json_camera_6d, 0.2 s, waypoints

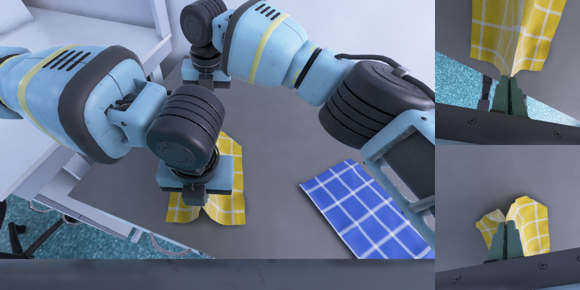R -25 -111 532, -1 58 81, 100 3 -2, 2. L -32 101 382, 0 58 82, 100 5 -3, 2. Base. Head 0 54. Camera 1264, 0 -58 -81
{"right": {"position": [-0.025, -0.111, 0.532], "rotation": [0.036, -0.811, 0.584, 0.999, 0.032, -0.017], "gripper": 0.002}, "left": {"position": [-0.032, 0.101, 0.382], "rotation": [0.057, -0.816, 0.575, 0.998, 0.045, -0.035], "gripper": 0.002}, "base": [0.000, 0.000, 0.000], "head": [-0.001, 0.951]}

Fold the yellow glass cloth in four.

{"right": {"position": [-0.030, -0.129, 0.508], "rotation": [0.119, -0.806, 0.579, 0.993, 0.100, -0.065], "gripper": 0.000}, "left": {"position": [-0.055, 0.083, 0.359], "rotation": [0.062, -0.815, 0.576, 0.998, 0.050, -0.037], "gripper": 0.000}, "base": [0.000, 0.000, 0.000], "head": [-0.001, 0.945]}
